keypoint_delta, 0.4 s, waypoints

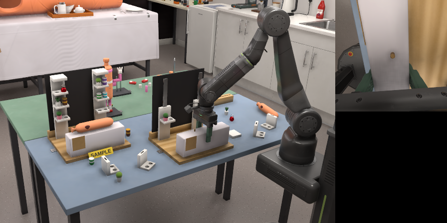R 179 766 1500, -1 100 0, -54 0 84, 58. Base. Camera 1607, 1 40 92, 100 -3 0

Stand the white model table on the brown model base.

R500507500495501507504500494 B500500500
